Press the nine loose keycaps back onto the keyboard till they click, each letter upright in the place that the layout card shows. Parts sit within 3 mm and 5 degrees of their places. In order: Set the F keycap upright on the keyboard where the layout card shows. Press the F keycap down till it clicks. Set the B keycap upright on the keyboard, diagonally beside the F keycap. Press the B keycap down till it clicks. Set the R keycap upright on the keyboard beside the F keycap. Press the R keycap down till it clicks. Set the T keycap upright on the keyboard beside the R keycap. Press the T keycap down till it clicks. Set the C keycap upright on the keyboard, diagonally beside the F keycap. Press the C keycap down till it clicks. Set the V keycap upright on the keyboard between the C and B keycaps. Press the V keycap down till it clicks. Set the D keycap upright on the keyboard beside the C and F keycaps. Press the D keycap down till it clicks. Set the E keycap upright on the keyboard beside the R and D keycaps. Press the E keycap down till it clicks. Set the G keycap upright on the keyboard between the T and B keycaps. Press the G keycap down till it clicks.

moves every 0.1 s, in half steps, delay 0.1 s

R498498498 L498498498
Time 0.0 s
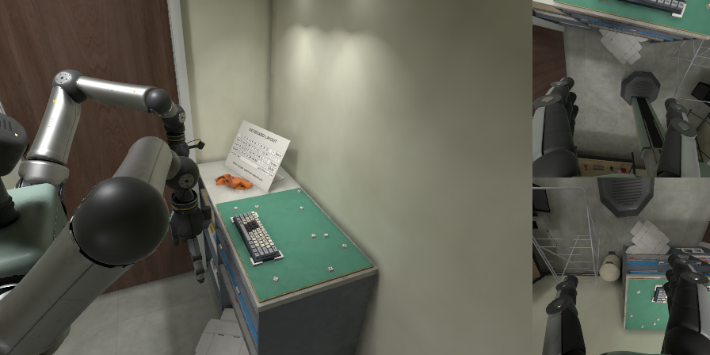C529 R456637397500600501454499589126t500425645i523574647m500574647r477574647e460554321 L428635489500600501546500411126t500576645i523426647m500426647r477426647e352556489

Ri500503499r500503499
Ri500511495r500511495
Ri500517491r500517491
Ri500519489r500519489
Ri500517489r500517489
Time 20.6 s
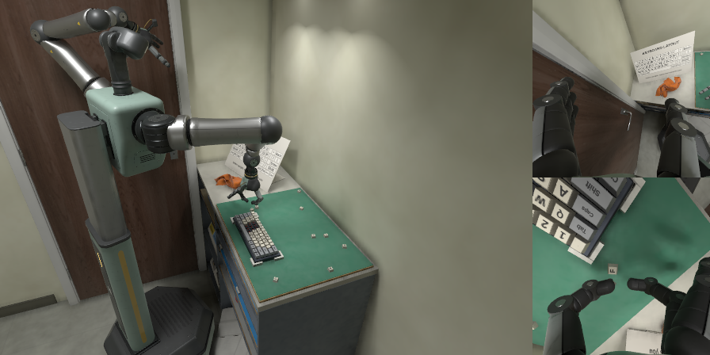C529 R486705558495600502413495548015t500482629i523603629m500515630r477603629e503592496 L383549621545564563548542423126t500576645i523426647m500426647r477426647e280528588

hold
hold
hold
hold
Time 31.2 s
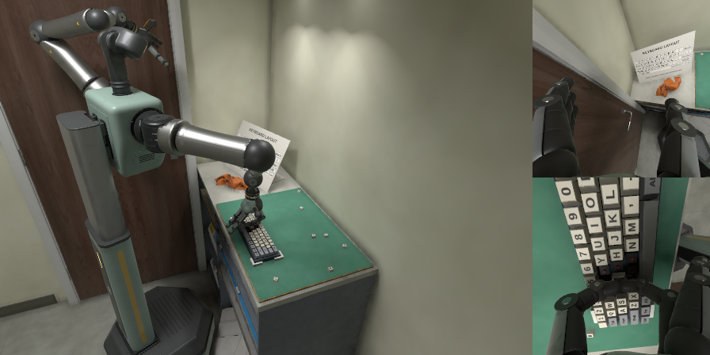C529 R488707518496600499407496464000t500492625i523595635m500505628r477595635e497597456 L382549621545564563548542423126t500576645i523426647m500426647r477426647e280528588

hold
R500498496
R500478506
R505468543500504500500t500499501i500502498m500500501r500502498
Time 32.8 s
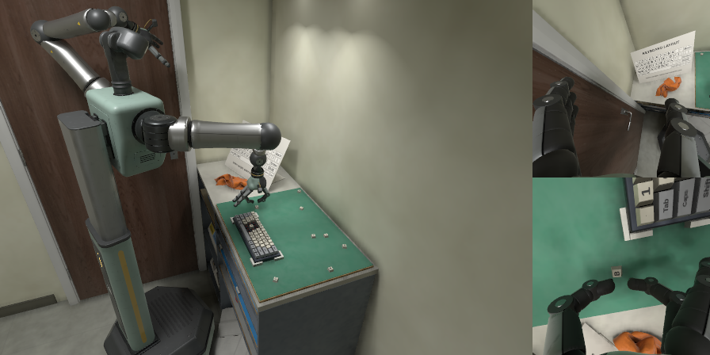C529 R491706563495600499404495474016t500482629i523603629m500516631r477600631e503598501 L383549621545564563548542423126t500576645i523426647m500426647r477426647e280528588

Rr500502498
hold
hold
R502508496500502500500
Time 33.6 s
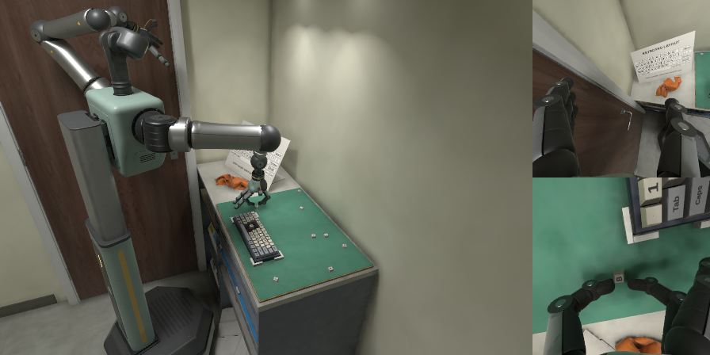C529 R492711563495600499403495475016t500482629i523603629m500516631r477603629e502601501 L383549621545564563548542423126t500576645i523426647m500426647r477426647e280528588

R500508496e500498506
R500504498
Rt500502500m500498500
Rt500505500m500495500
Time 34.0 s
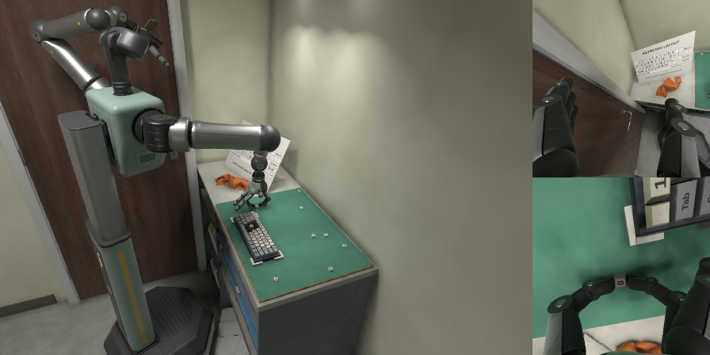C529 R493712563495600499403495476015t500482629i523603629m500516631r477603629e502601502 L383549621545564563548542423126t500576645i523426647m500426647r477426647e280528588

R498500500
Rt500504500m500495500
Rt500504500m500495500
Rt500500499i500498501m500497498r500499501
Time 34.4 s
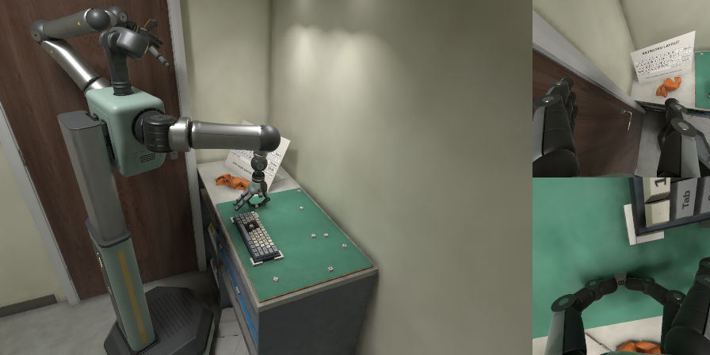C529 R492712563495600499403495476009t500486630i523603629m500512632r477603629e502601502 L383549621545564563548542423126t500576645i523426647m500426647r477426647e280528588

Ri500494505m500496497r500495505
Ri500494505r500494505
Rm500497498r500494505
R498498498t500502499i500495504r500496503
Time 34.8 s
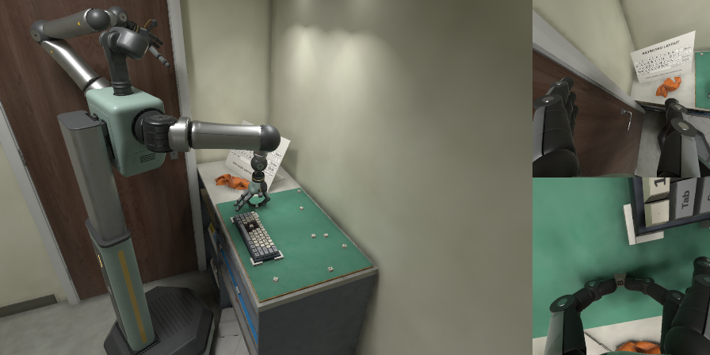C529 R492712563495600499403495475009t500485629i523597634m500511630r477597634e502601502 L383549621545564563548542423126t500576645i523426647m500426647r477426647e280528588

R498496498i500494504m500498499r500496503
R500494498
R500492498m500497499r500496502
R500490498
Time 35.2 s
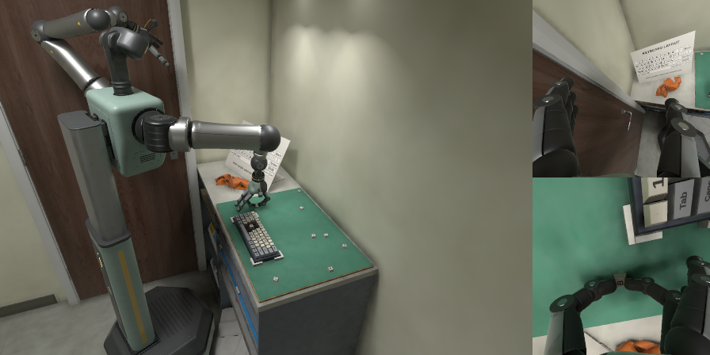C529 R492711563495600499403495475009t500485629i523592637m500511630r477593637e502600502 L383549621545564563548542423126t500576645i523426647m500426647r477426647e280528588

R498484496
R499476490
R496468470500498500500
R492462443500496500500
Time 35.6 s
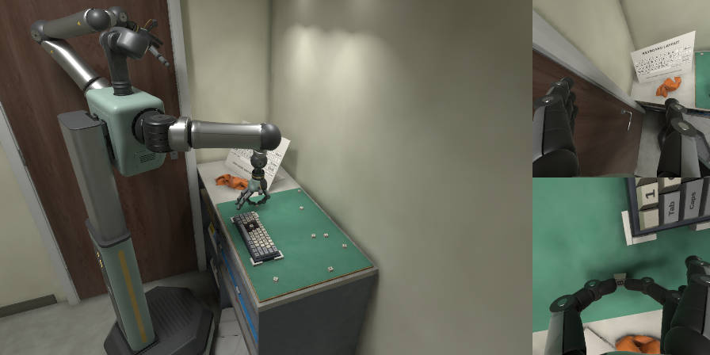C529 R492706560495600499403495475009t500485629i523591637m500511631r477591637e503598498 L383549621545564563548542423126t500576645i523426647m500426647r477426647e280528588

R489464413500496500500
R489470391500494502500r500499501
R486478378500492502500
R485488380500492502500
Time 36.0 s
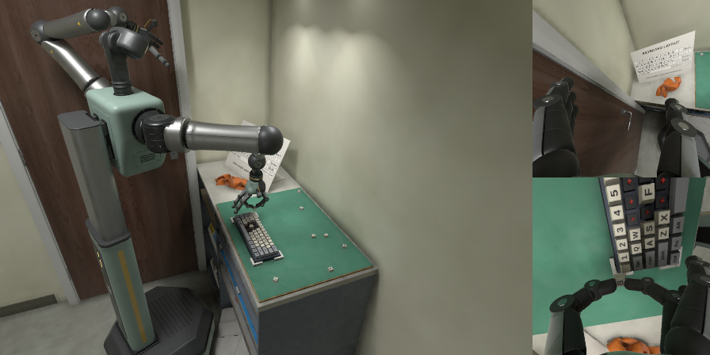C529 R490700538495600499405495470009t500485629i523591637m500511631r477591638e503594475 L383549621545564563548542423126t500576645i523426647m500426647r477426647e280528588

R485496384500492502500
R487502391500494500500
R489508411500494500500
R489512431
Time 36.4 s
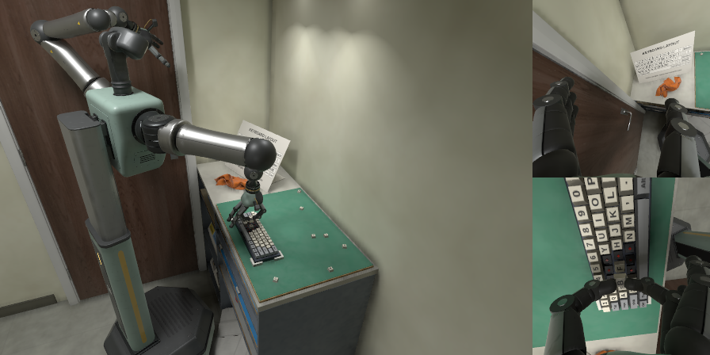C529 R488700514495600499406495465009t500485629i523591637m500511631r477590638e495595451 L383549621545564563548542423126t500576645i523426647m500426647r477426647e280528588

R493510459498498500500
R497510482
R498506494
hold
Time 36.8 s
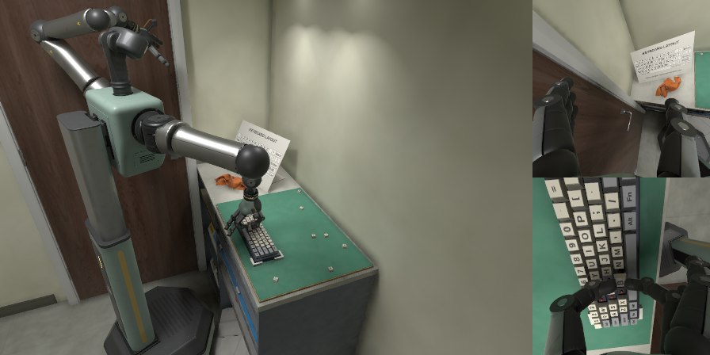C529 R487702509495600498407495464009t500485629i523591637m500511631r477590638e492596446 L383549621545564563548542423126t500576645i523426647m500426647r477426647e280528588

hold
hold
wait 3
R500504498
R500508496
